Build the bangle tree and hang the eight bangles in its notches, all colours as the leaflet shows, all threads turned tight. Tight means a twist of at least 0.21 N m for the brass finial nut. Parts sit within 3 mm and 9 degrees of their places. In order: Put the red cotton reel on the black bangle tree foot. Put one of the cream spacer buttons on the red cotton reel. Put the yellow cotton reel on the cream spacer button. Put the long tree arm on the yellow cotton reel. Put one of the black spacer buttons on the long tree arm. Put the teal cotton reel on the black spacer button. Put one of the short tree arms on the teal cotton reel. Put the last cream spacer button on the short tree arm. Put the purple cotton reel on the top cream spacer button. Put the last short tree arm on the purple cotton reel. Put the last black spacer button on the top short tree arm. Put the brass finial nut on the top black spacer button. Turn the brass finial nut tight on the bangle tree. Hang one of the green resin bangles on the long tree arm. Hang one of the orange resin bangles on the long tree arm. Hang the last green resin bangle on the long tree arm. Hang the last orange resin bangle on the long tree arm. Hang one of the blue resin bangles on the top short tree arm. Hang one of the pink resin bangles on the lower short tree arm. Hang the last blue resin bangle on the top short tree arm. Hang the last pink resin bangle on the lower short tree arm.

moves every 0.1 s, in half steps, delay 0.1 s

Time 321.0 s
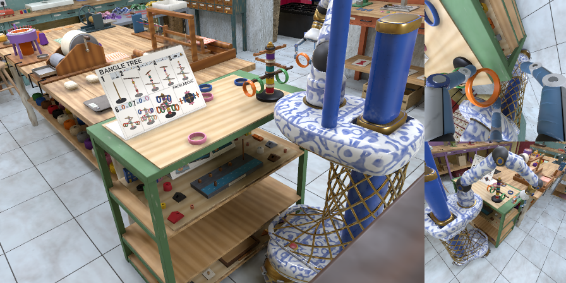C531 R603648672465590475590525464087t500454646i550529647m459528647e620550617

R480514485499504497500
R494502494
hold
hold
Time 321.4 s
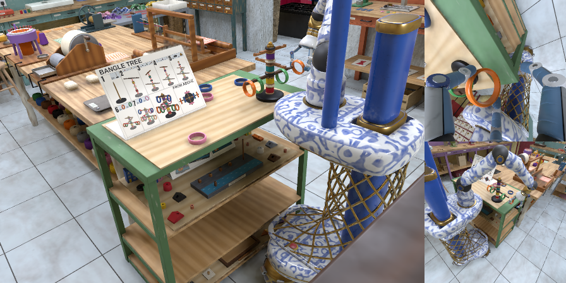C531 R598652668466591474589521459087t500454646i550529647m459528647e618549617

R488502492499506504500
R474504483498512506500
R463504472498512506500
R460504469499508504500
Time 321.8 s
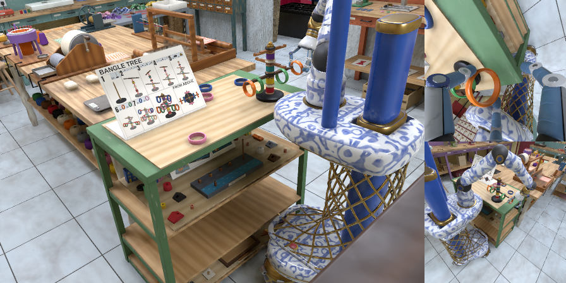C531 R595653666463590475587523455087t500454646i550529647m459528647e618548616

R465504473
R475504481
R487502489
R497500497
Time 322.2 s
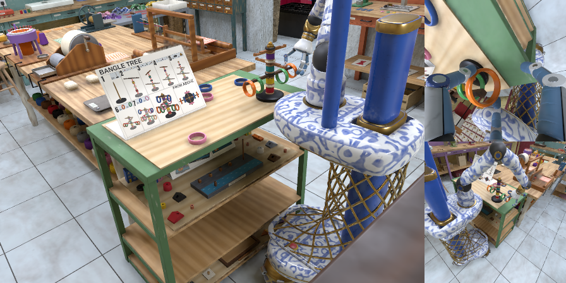C531 R588654660461589476585524452087t500454646i550529647m459528647e616545614

hold
hold
R500506500
R500512500497500501500
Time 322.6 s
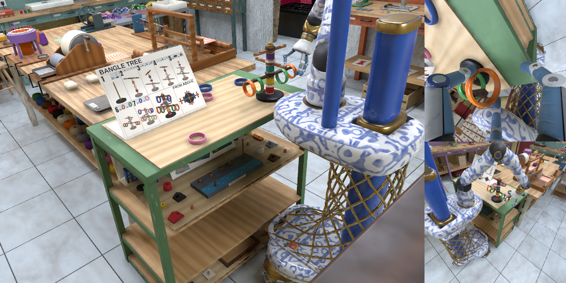C531 R587654660461589476585524452087t500454646i550529647m459528647e615545614

R498514499493500508500
R496512499488500515500
R495510496488500517500
R495508496490500516500
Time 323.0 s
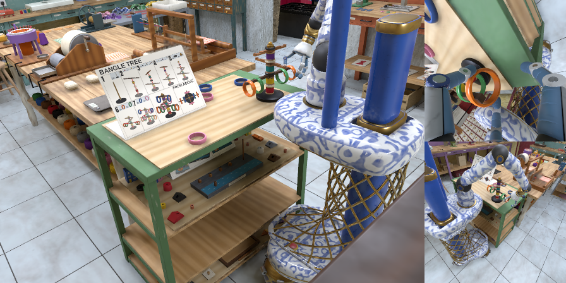C531 R587657660455584471583527451087t500454646i550529647m459528647e618549617

R497504497495500509500
R498502499497500503500
R498500499
hold
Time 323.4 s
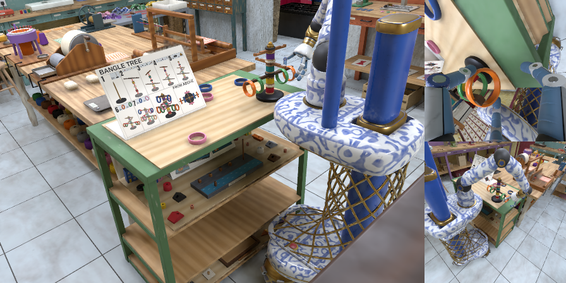C531 R586658659450580467581530450087t500454646i550529647m459528647e620553619

hold
hold
Rt500499500m504494500
Rt500499500m501498500
Rm499500500
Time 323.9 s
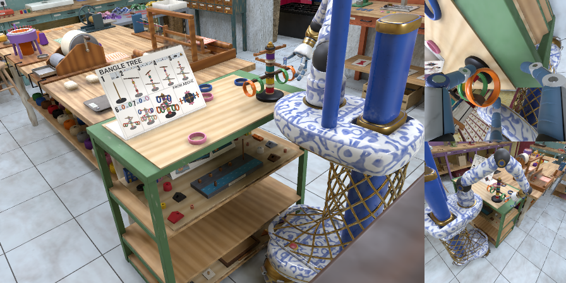C531 R586658659450580467581530450087t500452646i550529647m459527647e620553619

Rt500501500i501501500m498501500
Rt500499500i502501500m498501500
Ri503502500m498501500
Rt500493500i506503500m494503500
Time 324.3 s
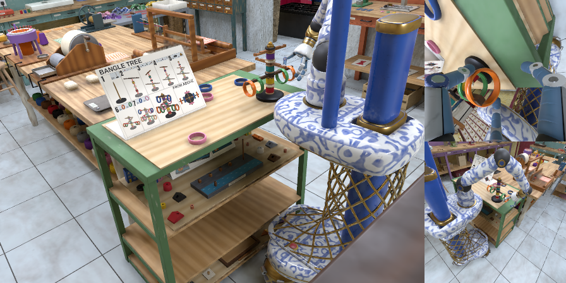C531 R586658659450580467581530450091t500451646i551530647m457529647e620553619

Rt500491500i504502500m494502500
Rt500493500i502501500m495500500
Ri499499500m497499500
R502496501i498498500
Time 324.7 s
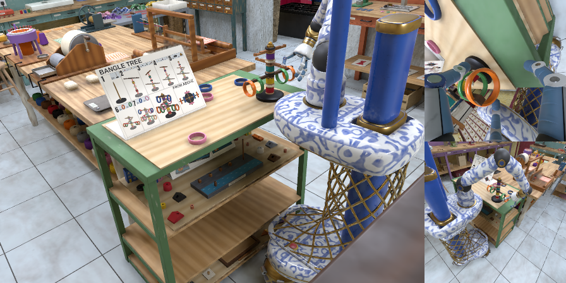C531 R586658659450580467581530450103t500442647i555532647m451530647e620553619

R512476508i496498500e510496491
R522452521501498503500i496498500
R518434540506494508500
R499428557509490512500
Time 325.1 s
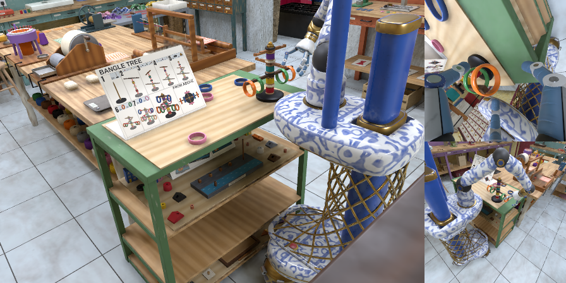C531 R589650662449580468581531451101t500442647i551530647m450529647e622552618

R465442564510488514500
R431464565512488515500
R408484557512490515500
R399496547512490515500
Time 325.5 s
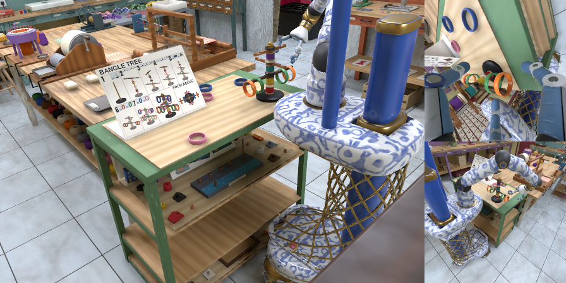C531 R579640676445578469582543461100t500442647i551529647m450529647e619555621

R396502536511490517500e474532531
R393506528511490517500e474530527
R390508523512492515500e470528525
R388510516514492515500
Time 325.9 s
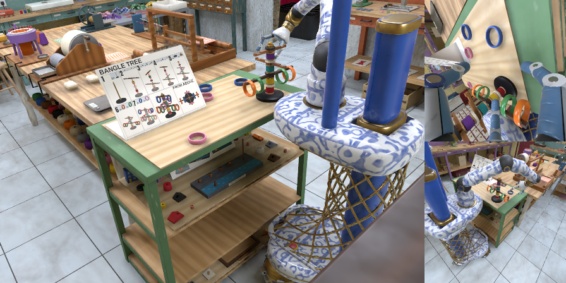C531 R557640683439573470579554471100t500442647i551529647m450529647e613561628

R388510512514492515500
R388510505514492514500
R387510501514492514500
R387510496514492515500
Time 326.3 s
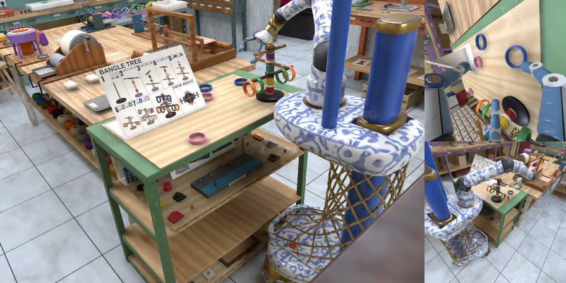C531 R533642686434570473575564483100t500442647i551529647m450529647e604567633

R389510491514492515500
R388510486514492514500
R390510481516492514500
R390512476516492514500
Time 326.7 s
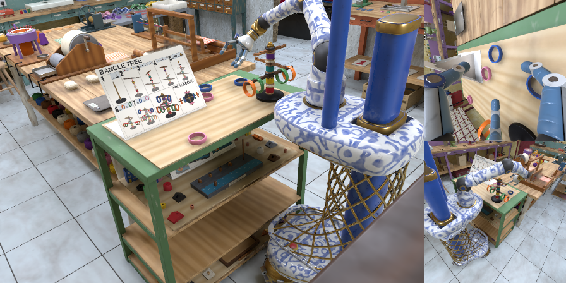C531 R509644684429565474569572494100t500442647i551529647m450529647e595572636

R392512470516492514500e463526508
R393518467514494514500e464528506
R401526463514494515500
R411536463514494514500
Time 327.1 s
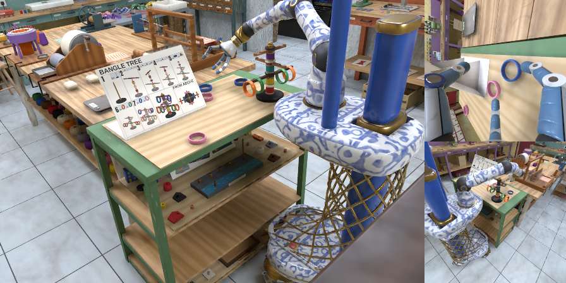C531 R486648678424561476561579507100t500442647i551529647m450529647e586577637

R442546473511496510500
R471546486508498507500
R491530495
hold
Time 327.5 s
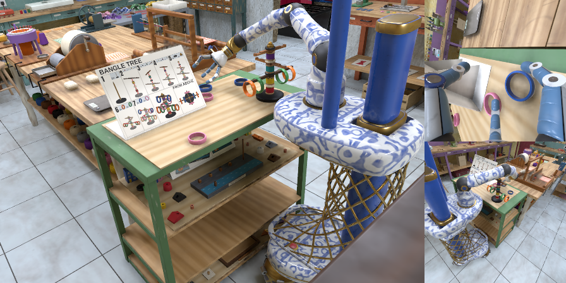C531 R475657673421557478555582514100t500442647i551529647m450529647e580584639

hold
hold
R495506496505500487500
R492514493509500474500
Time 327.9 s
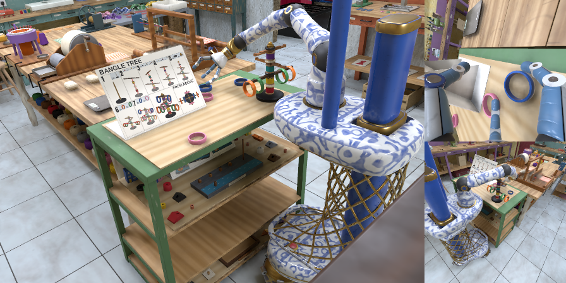C531 R475657673421558478556581515100t500442647i551529647m450529647e580585639

R491532495509500475500
R496550499504500482500
R500548500
R501532498
